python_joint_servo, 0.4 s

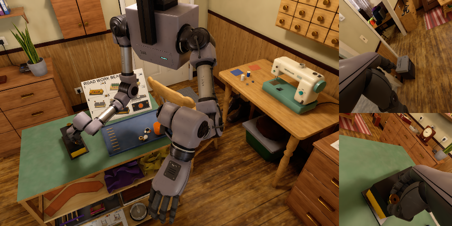R joints 6 -4 79 -41 -82 91, 439 -345 99, 1 1 -100, 8 -100 -1, 19, tips 15 29 124, 22 63 125, 5 63 125, -12 43 56, -28 40 51. L joints 41 28 99 29 -102 4, 592 425 470, 0 0 -100, -100 0 0, 96, tips 15 12 123, 26 -105 124, 5 -106 125, -16 -106 122, -40 -102 103. Torso joints 735. Base. Camera 840 642 1050, -61 -46 -65, -57 82 -5
right.servo_j([0.098, -0.066, 1.371, -0.708, -1.434, 1.583])
right.gripper.move(0.019)
right.move_thumb(0.015, 0.029, 0.124)
right.move_index(0.022, 0.063, 0.125)
right.move_middle(0.005, 0.063, 0.125)
right.move_ring(-0.012, 0.043, 0.056)
right.move_little(-0.028, 0.040, 0.051)
left.servo_j([0.709, 0.495, 1.733, 0.505, -1.776, 0.078])
left.gripper.move(0.096)
left.move_thumb(0.015, 0.012, 0.123)
left.move_index(0.026, -0.105, 0.124)
left.move_middle(0.005, -0.106, 0.125)
left.move_ring(-0.016, -0.106, 0.122)
left.move_little(-0.040, -0.102, 0.103)
torso.move(0.735)
base.move(0.000, 0.000, 0.000)

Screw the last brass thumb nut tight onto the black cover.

right.servo_j([0.294, -0.057, 1.130, -0.611, -1.757, 2.084])
right.gripper.move(0.004)
right.move_thumb(0.019, 0.053, 0.116)
right.move_index(0.021, 0.052, 0.122)
right.move_middle(0.005, 0.054, 0.121)
right.move_little(-0.027, 0.040, 0.051)
left.servo_j([0.709, 0.495, 1.733, 0.506, -1.777, 0.079])
